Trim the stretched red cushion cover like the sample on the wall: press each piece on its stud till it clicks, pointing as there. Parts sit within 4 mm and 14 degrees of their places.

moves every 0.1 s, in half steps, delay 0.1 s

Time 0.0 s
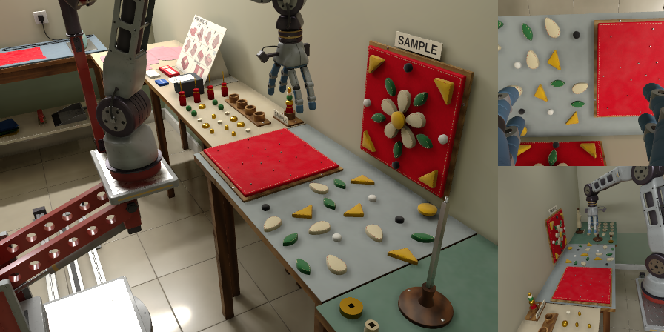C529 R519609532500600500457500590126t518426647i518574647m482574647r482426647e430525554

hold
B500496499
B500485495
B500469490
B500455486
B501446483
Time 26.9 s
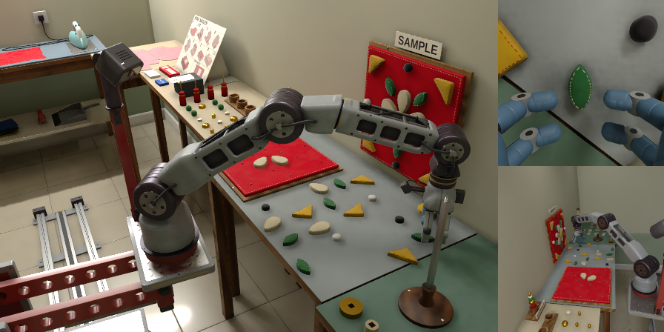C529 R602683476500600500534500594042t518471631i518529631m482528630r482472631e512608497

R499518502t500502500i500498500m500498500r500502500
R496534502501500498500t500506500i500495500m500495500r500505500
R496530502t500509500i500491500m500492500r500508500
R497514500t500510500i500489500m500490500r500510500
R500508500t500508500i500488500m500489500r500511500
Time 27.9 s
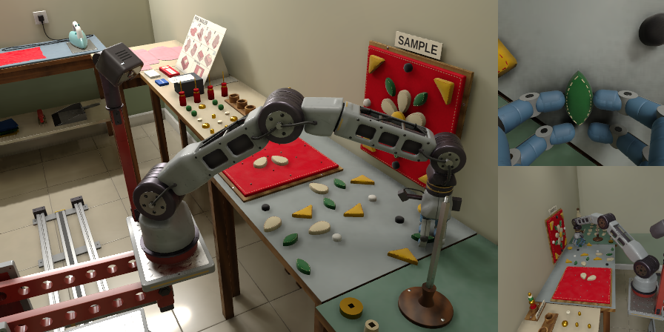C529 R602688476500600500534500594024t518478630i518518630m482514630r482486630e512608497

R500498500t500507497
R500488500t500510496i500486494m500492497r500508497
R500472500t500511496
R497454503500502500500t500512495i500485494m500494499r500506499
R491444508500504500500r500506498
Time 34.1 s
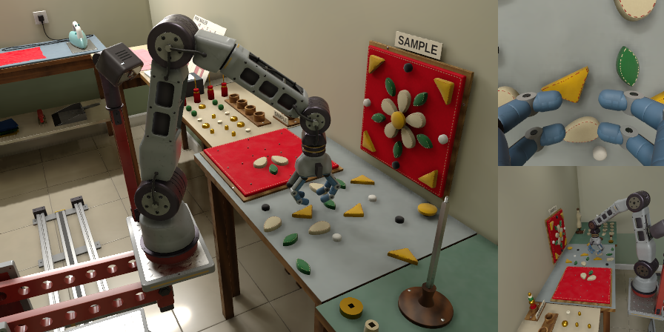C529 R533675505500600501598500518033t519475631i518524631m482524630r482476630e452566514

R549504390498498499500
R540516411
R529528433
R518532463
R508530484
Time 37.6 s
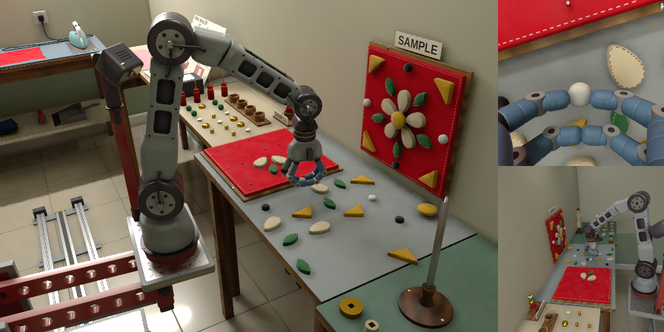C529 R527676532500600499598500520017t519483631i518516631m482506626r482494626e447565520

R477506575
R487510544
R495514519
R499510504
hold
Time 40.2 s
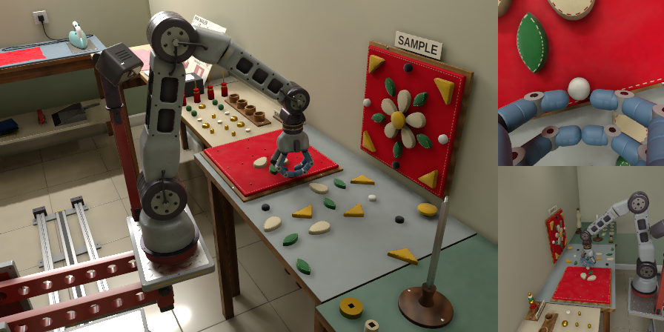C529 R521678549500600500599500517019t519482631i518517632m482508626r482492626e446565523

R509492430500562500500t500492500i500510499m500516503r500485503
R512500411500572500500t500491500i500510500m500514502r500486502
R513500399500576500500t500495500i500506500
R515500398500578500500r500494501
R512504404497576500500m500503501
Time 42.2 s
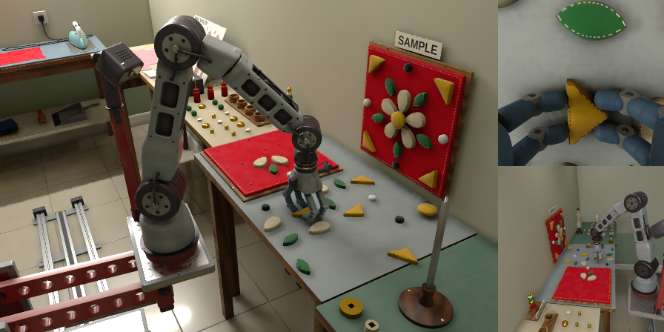C529 R526689510500600500557500417025t518479630i518520630m482520630r482480630e454566515

Rt500504501i500501501m500501501r500499501
Rt500506500
Rt500505500
Rt500501499i500494498m500494498r500506498
Rt500503497i500489495m500489495r500510495
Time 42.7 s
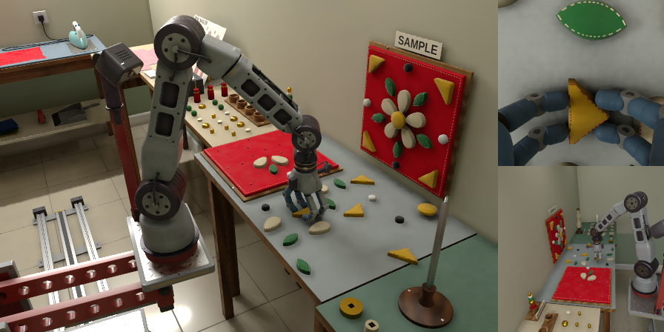C529 R526689510500600500556500417023t518482631i518521631m482521631r482479631e454566515

Rt500506496i500485493m500486493r500513494
Ri500487494m500487494
hold
hold
R500488500
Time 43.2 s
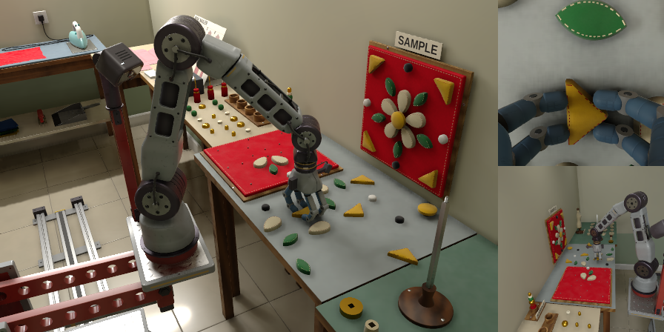C529 R526689510500600500556500417022t518481630i518519631m482520630r482480630e454566515

R500472500
R497454503500502500500
R492446509500506500500
R476452522500520500500
R459468536500534500500
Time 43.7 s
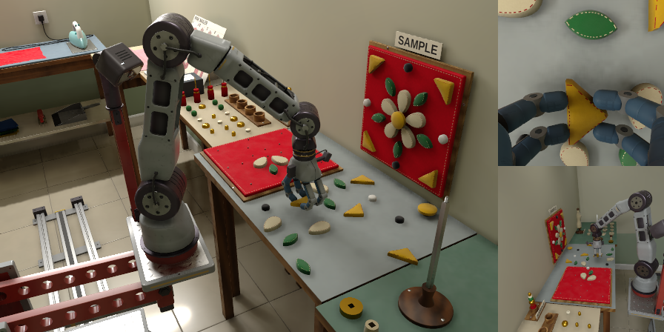C529 R526680511501600500555499416022t518481630i518519631m482520631r482481630e447565516

R441484555500544500500
R427496569502550501500
R418500577502554501500
R418500577500554500500
R419500576500554500500
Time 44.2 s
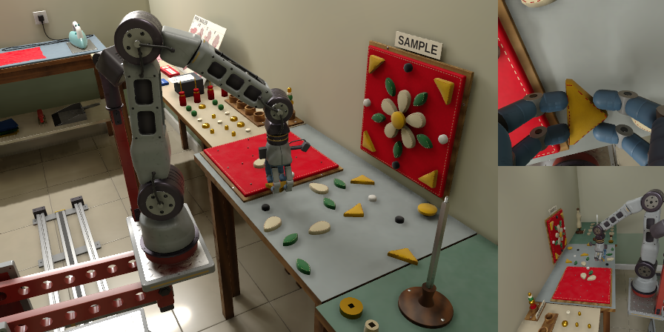C529 R509676526500600500517500401022t518481630i518519631m482520631r482481630e430563517

R423500571502554501500
R436504559502548501500
R453510544502538501500
R473516527502524501500
R487516513502510501500
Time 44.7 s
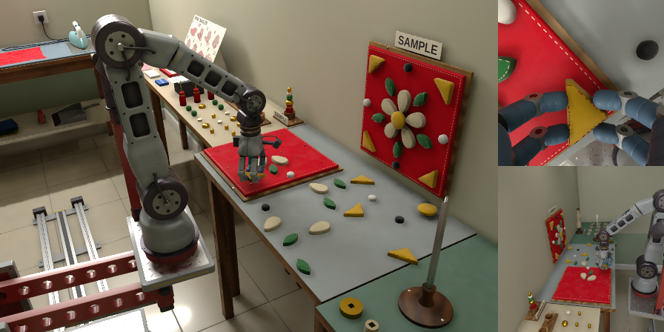C529 R491677543500600499473499404022t518481630i518519631m482520631r482481630e417563513

R496512505
Ri500487493m500487493r500511496
R500500500500500500500
hold
hold
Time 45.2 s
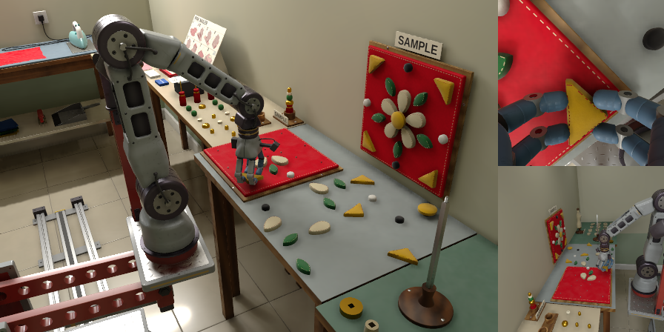C529 R489679544500600500468500405022t518481630i518519631m482520631r482481630e418563513

R501512498
R500522500500498500500
R500524500
R500520500500498500500
R500526500
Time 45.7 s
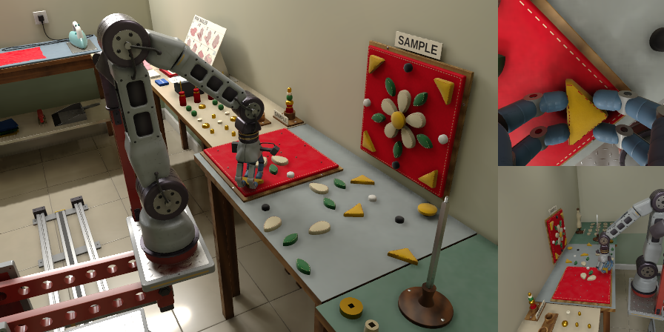C529 R489683544500600500469500405022t518481630i518519631m482520631r482481630e421563514

R500532500
R500532500i500488495m500487495r500512495
R500524500
R500510500
R500496500
R500494500
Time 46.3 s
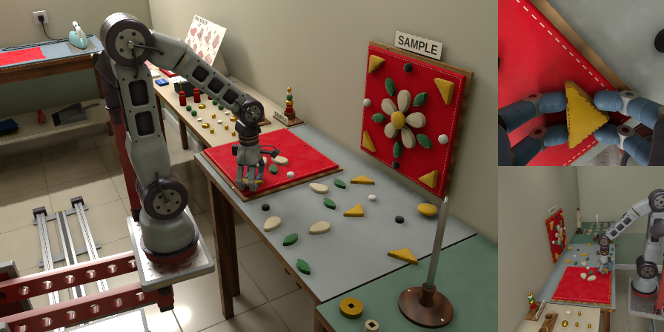C529 R489685544500600500469500405023t518481629i518520629m482520629r482481629e422563515

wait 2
R500502500t500505498i500490495m500490495r500509496
Rt500502499i500496498m500496498r500503499
R500492500t500499500i500501500m500501500r500500501
R501478498r500499500
R510462488501494498500t500499500i500501500m500501500
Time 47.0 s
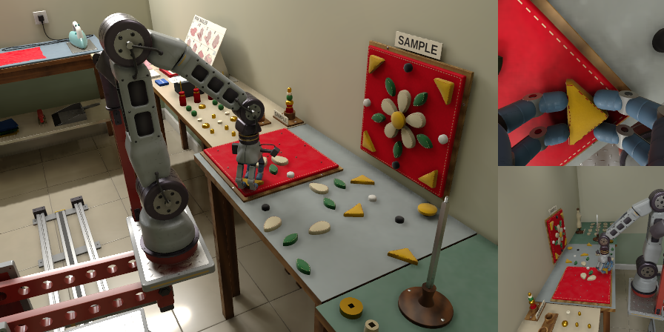C529 R489683544500600500470500405023t518481630i518520631m482520631r482480630e422563515

R523456475500486500500t500498500i500503500m500502500r500498500
R547470453500476500500t500494501i500506500m500505500r500494501
R569488432500466500500t500491502i500508500m500508500r500491501
R587498414500460500500t500489502i500510501m500511501r500489502
R599500403500458500500t500492502i500508502r500491502
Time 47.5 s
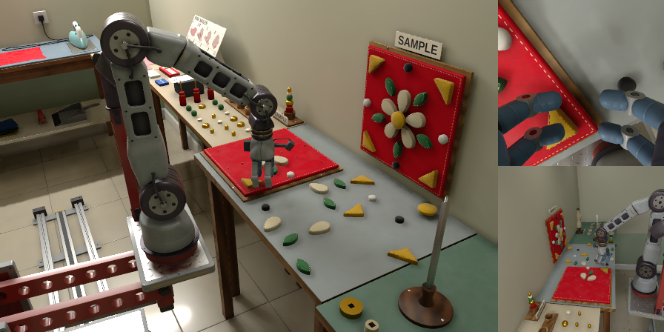C529 R501676533500600501490501401038t518473631i518527631m482526631r482474631e421563516

R604502397499456502500
R602502395497456500500m500502501
R601502397498456499500i500501500
R598504404498458499500
R581518421498462499500
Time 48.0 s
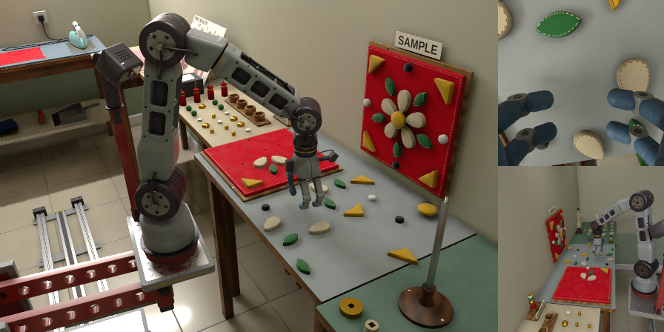C529 R525676508499600501526501403050t518467633i518533633m482533632r482467632e446565515

R559530442498470499500
R534532466498482499500
R514528486498492499500
R505516497
hold
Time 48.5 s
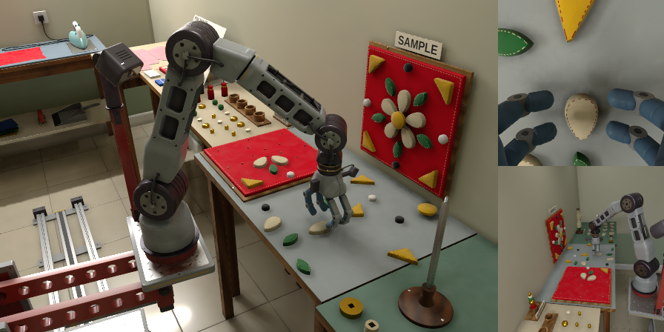C529 R539682495499600500547500412050t518467633i518533633m482533633r482467632e461569510

R500500500
hold
R500504500t500502498i500498498m500499498r500502498
R500520500t500505498i500495498m500495498r500505498
R498534499t500508498i500492498m500492498r500508498
R497530500t500510499i500490499m500490499r500510499
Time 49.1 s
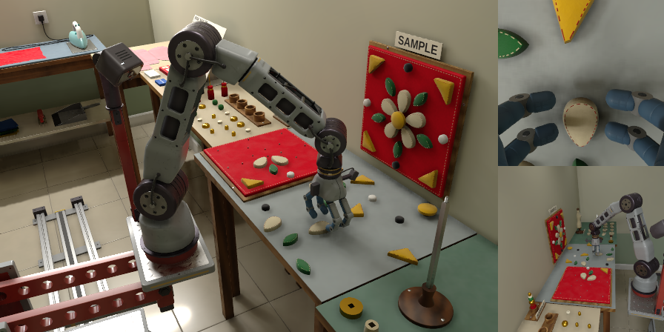C529 R539685494500600500547500412044t518470631i518530631m482531631r482470631e463569510

R500516500i500489500m500489500r500511500
R500506500t500504500i500490500m500493500r500504500
Rt500504500i500495500m500500499r500499500
Rt500498500i500500499m500498499r500502499
Rt500497499i500498498m500494498r500506498
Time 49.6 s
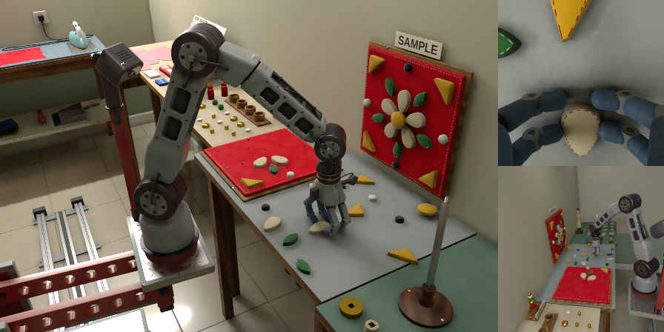C529 R539688494500600500547500412021t518480630i518518631m482526631r482474630e465570509

Rt500497499i500497498m500493498r500507499
Rr500507499
hold
R500494500
R500480500
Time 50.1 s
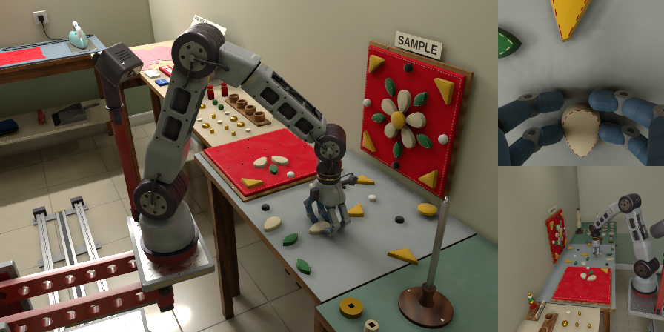C529 R539688494500600500547500412022t518477629i518515629m482525630r482474630e465570509

R499460504501498498500m500493498
R495444509501492498500t500501499i500498499m500492497r500508497
R485448527500474500500t500502499m500491497
R473464548500456500500i500497499r500510497
R459482575500440500500t500502500i500497499m500490497r500510496
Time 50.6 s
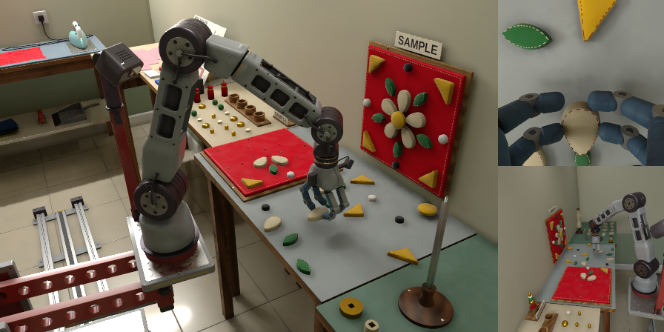C529 R538678497500600500555500416020t518478629i518514628m482525630r482474631e458568511

R448494594500428500500t500502500i500497499m500489496r500511495
R442500605500424500500i500497498m500488495r500512494
R439500608502424501500t500502499m500487494r500513494
R438500609502422501500i500497499m500486494r500514494
R438500612502422501500t500502499
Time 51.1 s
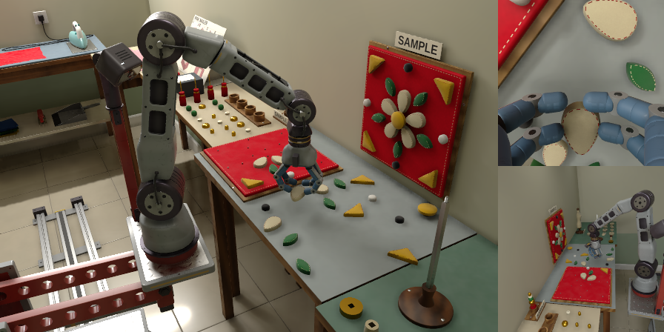C529 R524676522501600500594499466013t518481628i518510626m482525631r482474631e443564518

R438500612502422501500
R439500611502424501500
R438500609502424501500
R439500611502422501500
R439500611502422501500
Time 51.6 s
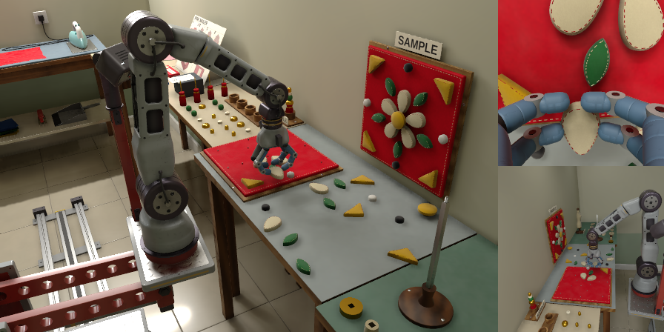C529 R505676554501600500590500543009t518483627i518508626m482525631r482474631e433563520

R439500611502424501500
R439500611500424503500
R442500605500424503500
R452502590502430501500
R464504569503442503500
